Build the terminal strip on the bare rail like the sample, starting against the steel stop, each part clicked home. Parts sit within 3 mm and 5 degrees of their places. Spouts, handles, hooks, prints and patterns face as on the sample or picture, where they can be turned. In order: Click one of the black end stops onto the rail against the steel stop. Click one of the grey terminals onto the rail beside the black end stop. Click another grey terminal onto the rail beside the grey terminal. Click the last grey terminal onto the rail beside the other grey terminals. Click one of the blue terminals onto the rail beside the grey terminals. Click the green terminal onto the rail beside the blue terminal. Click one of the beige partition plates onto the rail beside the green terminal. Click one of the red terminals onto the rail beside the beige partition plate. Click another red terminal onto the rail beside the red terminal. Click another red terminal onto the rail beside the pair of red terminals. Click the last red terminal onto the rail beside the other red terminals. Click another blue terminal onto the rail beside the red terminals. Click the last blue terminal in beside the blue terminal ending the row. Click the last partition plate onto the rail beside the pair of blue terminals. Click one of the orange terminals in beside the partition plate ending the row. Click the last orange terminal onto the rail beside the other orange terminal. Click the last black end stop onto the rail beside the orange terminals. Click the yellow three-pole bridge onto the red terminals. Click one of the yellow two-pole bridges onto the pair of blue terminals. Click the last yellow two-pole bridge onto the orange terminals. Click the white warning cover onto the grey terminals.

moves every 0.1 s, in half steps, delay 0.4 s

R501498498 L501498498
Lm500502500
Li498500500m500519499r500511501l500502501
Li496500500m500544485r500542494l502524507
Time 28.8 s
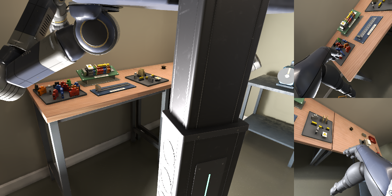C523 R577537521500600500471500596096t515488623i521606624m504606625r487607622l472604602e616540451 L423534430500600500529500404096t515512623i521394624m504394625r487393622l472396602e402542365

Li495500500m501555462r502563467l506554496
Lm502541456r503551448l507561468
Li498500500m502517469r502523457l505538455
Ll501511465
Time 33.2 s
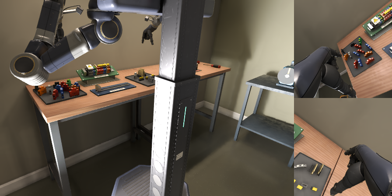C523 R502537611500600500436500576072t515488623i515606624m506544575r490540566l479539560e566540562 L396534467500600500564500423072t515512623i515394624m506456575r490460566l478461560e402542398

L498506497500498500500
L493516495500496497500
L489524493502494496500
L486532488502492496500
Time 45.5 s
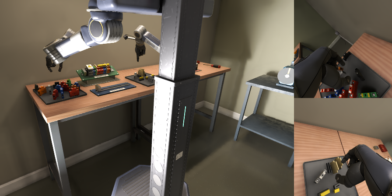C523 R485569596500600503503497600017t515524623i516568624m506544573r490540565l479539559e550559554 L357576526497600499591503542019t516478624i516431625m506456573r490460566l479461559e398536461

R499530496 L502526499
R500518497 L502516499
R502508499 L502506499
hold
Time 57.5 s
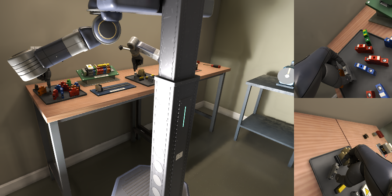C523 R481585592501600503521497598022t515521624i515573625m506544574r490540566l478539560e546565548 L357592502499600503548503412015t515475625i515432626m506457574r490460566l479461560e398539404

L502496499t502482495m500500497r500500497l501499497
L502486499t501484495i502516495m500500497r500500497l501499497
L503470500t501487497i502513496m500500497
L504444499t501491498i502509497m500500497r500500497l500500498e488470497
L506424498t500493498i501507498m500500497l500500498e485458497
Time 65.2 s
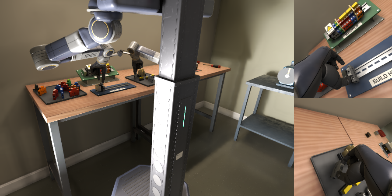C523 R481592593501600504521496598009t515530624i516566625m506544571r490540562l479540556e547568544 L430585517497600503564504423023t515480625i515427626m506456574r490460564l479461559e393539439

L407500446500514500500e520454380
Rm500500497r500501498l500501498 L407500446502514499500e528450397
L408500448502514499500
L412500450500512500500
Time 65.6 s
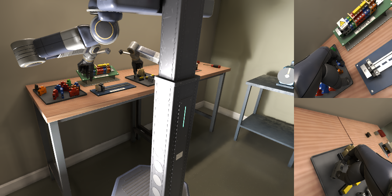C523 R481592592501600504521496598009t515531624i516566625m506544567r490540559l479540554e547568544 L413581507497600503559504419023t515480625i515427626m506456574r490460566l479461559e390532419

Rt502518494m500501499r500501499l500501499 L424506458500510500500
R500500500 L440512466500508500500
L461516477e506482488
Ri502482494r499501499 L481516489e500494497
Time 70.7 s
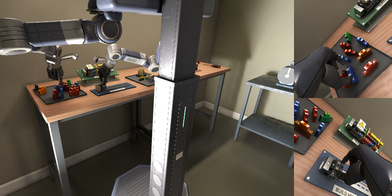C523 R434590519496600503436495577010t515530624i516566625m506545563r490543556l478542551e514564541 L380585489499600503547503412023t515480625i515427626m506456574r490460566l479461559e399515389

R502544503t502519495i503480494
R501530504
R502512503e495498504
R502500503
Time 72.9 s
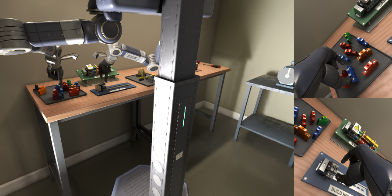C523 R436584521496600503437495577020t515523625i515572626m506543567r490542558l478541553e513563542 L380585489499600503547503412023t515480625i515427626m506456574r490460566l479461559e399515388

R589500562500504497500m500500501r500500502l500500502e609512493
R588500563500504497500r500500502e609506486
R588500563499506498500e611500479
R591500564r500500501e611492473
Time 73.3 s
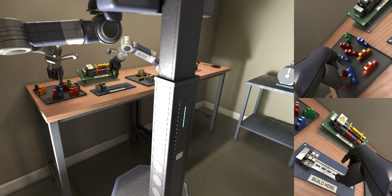C523 R452581532496600503438495578021t515522625i515572626m506543573r490541563l478539557e531566546 L381585489499600503547503412023t515480625i515427626m506456574r490460566l479461559e399515388

R591500564500506500500e611484469
R591500564e607474462
R591498564499504498500
R589498562499504498500
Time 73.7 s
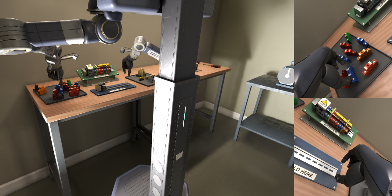C523 R471581546497600503440496580021t515521625i515572626m506543574r490541565l478539559e556567543 L380585489499600503547503412023t515480625i515427626m506456574r490460566l479461559e399515388

R585502560500504500500
R579506555502504499500
R566510545
R550514534500502500500e535478467
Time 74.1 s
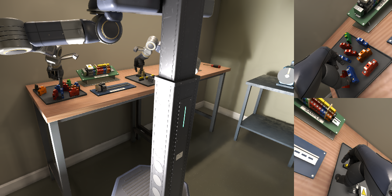C523 R490581559497600503442496581021t515521625i515572626m506543574r490541566l478539559e579562535 L381585489499600503547503412023t515480625i515427626m506456574r490460566l479461559e399515388

R530518519
R513516507
R503510500
hold
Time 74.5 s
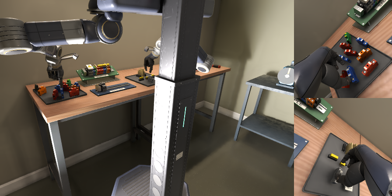C523 R507582571498600503444496583021t515521625i515572626m506543574r490541566l478539559e593557523 L381585489499600503547503412023t515480625i515427626m506456574r490460566l479461559e399515389

hold
R502498499
R502500499
R502506499
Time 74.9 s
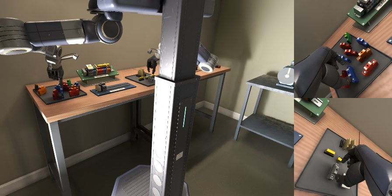C523 R511585574498600503444497583021t515521625i515572626m506543574r490541566l478539559e596555520 L381585490499600503547503412023t515480625i515427626m506456574r490460566l479461559e399515389

R500516497
R499524498e506492501
R500526500t500505500i500496500e515480509
R502522499t500506500i500495500e514478512
R502514499i500495500e510484510
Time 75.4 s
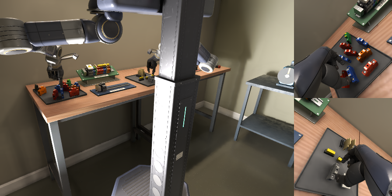C523 R511586574498600503444496583021t515521625i515572626m506543574r490541566l478539559e596555519 L381585489499600503547503412023t515480625i515427626m506456574r490460566l479461559e399515389

R502506499t500501500i500498500l501500500
Rt500507498i501493498m500500499
Rt501514496i502486496m500500497r500500497l501501498
Rt502521493i503479493l501500497
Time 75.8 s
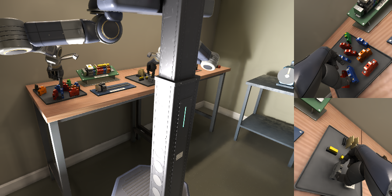C523 R510591574498600503444497583015t516526625i515569626m506543574r490541566l478539559e598552520 L381585490499600503547503412023t515480625i515427626m506456574r490460566l479461559e399515389

Rm500500497r500500497
Rt501519494m500500497r500500497l500500498
Rm500500497l500500498
R500498497m500500497r500500497l500500498
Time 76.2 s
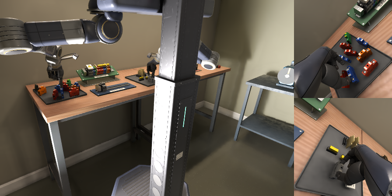C523 R511592574498600503444497583010t516529624i516565625m506543572r490541564l479539558e599552521 L381585489499600503547503412023t515480625i515427626m506456574r490460566l479461559e399515389

Rt502519494m500500497l501501498
Rm500500497r500501497l501501498
hold
Rm500501498r500501498l500501498
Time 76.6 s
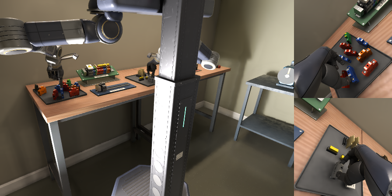C523 R511592574498600503444497583010t515530624i516565625m506543568r490541561l479539555e599552521 L381585490499600503547503412023t515480625i515427626m506456574r490460566l479461559e399515389

R502494499
R502482499e505482516
R495470494t503519494m500501498r499501499l500501499e508470532
R484462487e501474540
R463464473500498500500
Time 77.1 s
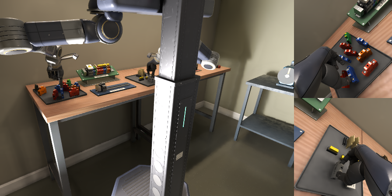C523 R510592574498600503444496583010t515530624i516565625m507544565r490541558l479541553e599552521 L381585490499600503547503412023t515480625i515427626m506456574r490460566l479461559e399515389

R441476457
R423488444500498500500
R416494439
R415498437500496500500e400540561
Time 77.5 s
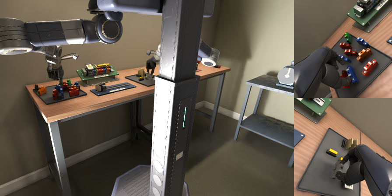C523 R509586572498600503444496583011t516529624i516565625m506545563r490542557l478542551e600547526 L381585490499600503547503412023t515480625i515427626m506456574r490460566l479461559e399515389

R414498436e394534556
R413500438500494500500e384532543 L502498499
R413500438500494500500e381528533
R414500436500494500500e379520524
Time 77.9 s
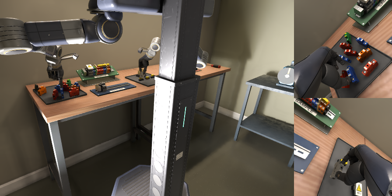C523 R493583562498600503443497582011t516529624i516565625m506545562r490542556l478542551e585555538 L381585490499600503547503412023t515480625i515427626m506456574r490460566l479461559e399515389

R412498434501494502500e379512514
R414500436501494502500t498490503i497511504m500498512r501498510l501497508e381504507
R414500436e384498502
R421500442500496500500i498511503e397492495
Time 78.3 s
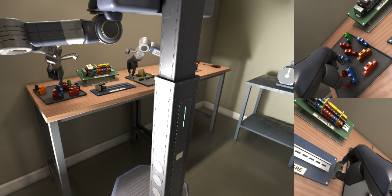C523 R474583549498600503440497580011t516529624i516565625m506545562r490542556l478542551e561562548 L380585490499600503547503412023t515480625i515427626m506456574r490460566l479461559e399515389

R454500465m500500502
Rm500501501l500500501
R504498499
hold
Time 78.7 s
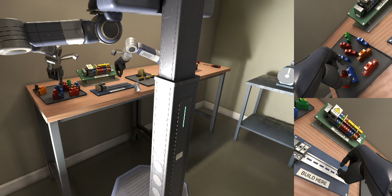C523 R455583535498600503438497578004t516533623i516562625m507543571r490540564l479539557e535563550 L380585489499600503547503412023t515480625i515427626m506456574r490460566l479461559e399515389

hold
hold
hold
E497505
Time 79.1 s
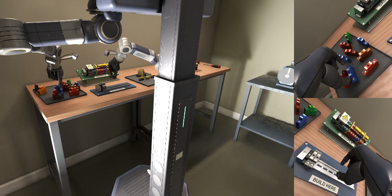C523 R448583530498600503437497577010t515529624i515565625m507543574r491540566l479539559e527562549 L380585489499600503547503412023t515480625i515427626m506456574r490460566l479461559e399515389

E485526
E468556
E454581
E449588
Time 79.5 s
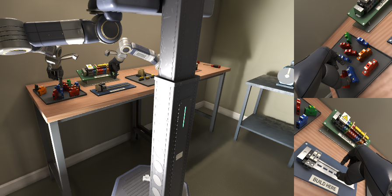C523 R448583530498600503437497577011t515529624i515565625m507544575r491540566l479539560e527562549 L380585489499600503547503412023t515480625i515427626m506456574r490460566l479461559e399515389

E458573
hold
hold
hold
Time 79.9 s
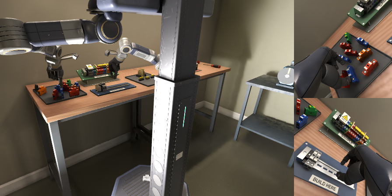C523 R449583530498600503437497577011t515529624i515565625m507544575r491540566l479539560e527562549 L380585489499600503547503412023t515480625i515427626m506456574r490460566l479461559e399515389

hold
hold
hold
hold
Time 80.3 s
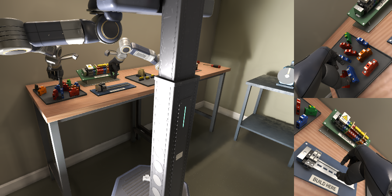C523 R448583530498600503437497577011t515529624i515565625m507544575r491540566l479539560e527562549 L380585489499600503547503412023t515480625i515427626m506456574r490460566l479461559e399515389

R503488500t500493500i500507500
R504474501t500491500i500509500
R506452505t500492500
R511438516
R527440538
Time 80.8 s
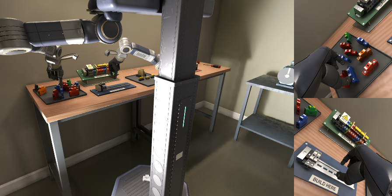C523 R449583530498600503437497577011t515529624i515565625m507544575r491540566l479539560e527562549 L380585489499600503547503412023t515480625i515427626m506456574r490460566l479461559e399515389

R541452561e541482529
R553472578e570490523
R557488586498500499500e587500511
R559496588e588506499
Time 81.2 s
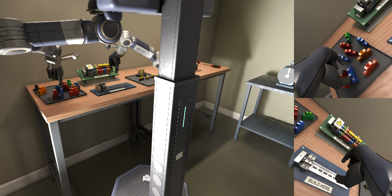C523 R450572533498600503437496577024t515520624i515574625m507544575r491540566l479539560e524559551 L380585489499600503547503412023t515480625i515427626m506456574r490460566l479461559e399515389

R557500586e586506493
R556500588e580504488
R556498588498500499500e571500486
R556500588e562498487
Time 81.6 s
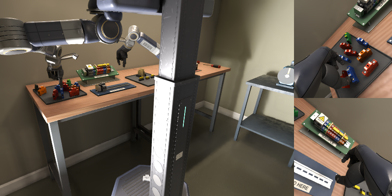C523 R461567550499600502437497577024t515520624i515574625m507544575r491540566l479539560e538557555 L381585490499600503547503412023t515480625i515427626m506456574r490460566l479461559e399515389

R556500588e555496487
R557498586500498500500e548494489
R557498586e540490490
R555502582500500500500e533490493
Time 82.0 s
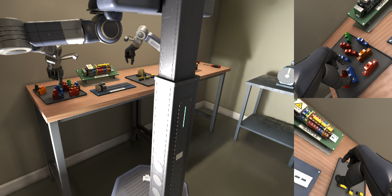C523 R473567570499600501436499577024t515520624i515574625m507544575r491540566l479539560e555558553 L380585489499600503547503412023t515480625i515427626m506456574r490460566l479461559e399515388

R550504576
R540510560500500500500
R529514545
R519516525
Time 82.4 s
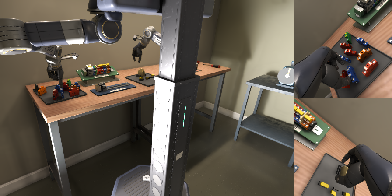C523 R485567589499600501436499577024t515520624i515574625m507544575r491540566l479539560e566557550 L380585490499600503547503412023t515480625i515427626m506456574r490460566l479461559e399515388

R508516509
hold
hold
hold
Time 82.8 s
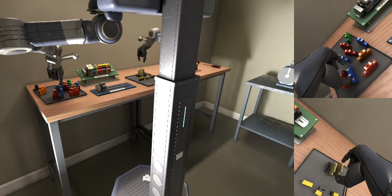C523 R493570601500600500436500577024t515520624i515574625m507544575r491540566l479539560e570556549 L381585490499600503547503412023t515480625i515427626m506456574r490460566l479461559e399515389

R501500498 B498500500
B490500500
B479500500
B468500500
B459500500
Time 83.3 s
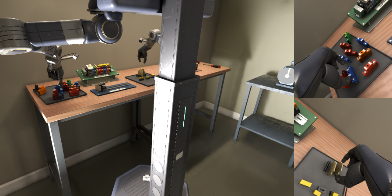C523 R493572602500600500436500577024t515520624i515574625m507544575r491540566l479539560e571557548 L381585490499600503547503412023t515480625i515427626m506456574r490460566l479461559e399515389

B451500500
B444500500
B439500500
B435500500
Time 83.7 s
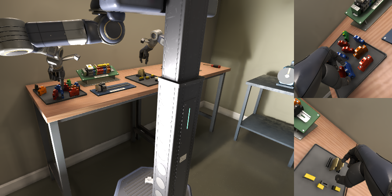C523 R498572596500600500436500577024t515520624i515574625m507544575r491540566l479539560e576557541 L385586484499600503547503412023t515480625i515427626m506456574r490460566l479461559e405515382

B434500501
B434500501
B436500500
B439500500
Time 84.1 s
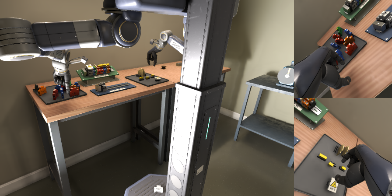C523 R514572577500600500436500577024t515520624i515574625m507544575r491540566l479539560e592557523 L401585465499600503547503412023t515480625i515427626m506456574r490460566l479461559e420515364

B445500500
B453500500
B461500500
B470500500
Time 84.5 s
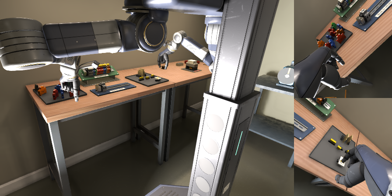C523 R533571555500600500436499577024t515520624i515574625m507544575r491540566l479539560e610557501 L420585443499600503547503412023t515480625i515427626m506456574r490460566l479461559e439515342

B480500500
B491500500
hold
hold
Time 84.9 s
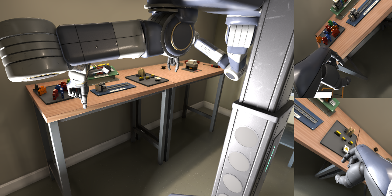C523 R547571538499600501436499577024t515520624i515574625m507544575r491540566l479539560e624557485 L434585426498600503547504412023t515480625i515427626m506456574r490460566l479461559e452515326

B500500500
R502504497e500506500 L502504497e500506500
R505510494e500514500 L505510494e500514500
R504520495e499522502 L504520495e499524502
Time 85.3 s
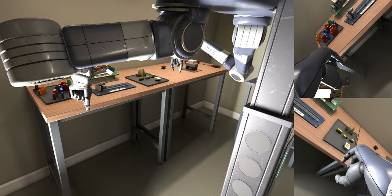C523 R550571534500600501436499577024t515520624i515574625m507544575r491540566l479539560e627557481 L437585422498600503547504412023t515480625i515427626m506456574r490460566l479461559e456515321

R500528500e499530502 L500530500e499530502
R500538503e499536502 L500538503e498538503
R502544501e498542499 L502542501e499544502
R502550497e499546494 L501548498e500548500
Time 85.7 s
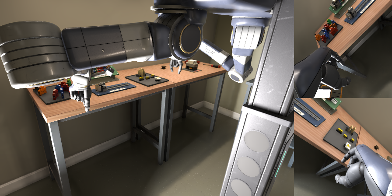C523 R550573535500600500436499577024t515520624i515574625m507544575r491540566l479539560e627559481 L437587422499600503547503412023t515480625i515427626m506456574r490460566l479461559e456517321

R502542497e500542497 L502544497e500544500
R501540498e500540500 L502540497e499542502
R501538498e499540502 L501540498e499540502
R501540498e499542502 L500540500e499542502
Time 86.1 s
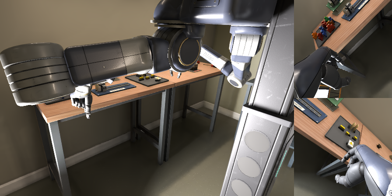C523 R550582535500600500436500577024t515520624i515574625m507544575r491540566l479539560e627566480 L437595422499600503547503412023t515480625i515427626m506456574r490460566l479461559e456525321

R501540498e499542502 L500540500e499542502
R501542498e499542502 L501540498e499542502
R501542498e499542502 L501542498e499542502
R501538498e499540502 L501540498e499542502
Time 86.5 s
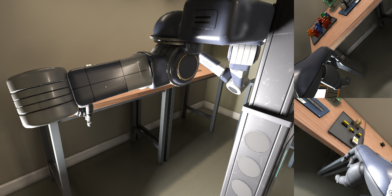C523 R550591535500600500436500577024t515520624i515574625m507544575r491540566l479539560e627576480 L437605422499600503547503412023t515480625i515427626m506456574r490460566l479461559e456534321

R501536498e499538502 L501536498e499540502
R501540498e500540500 L503538500e499540502
R501540498e499540502 L503540500e499540502
R502538501e499540502 L501538498e499540502
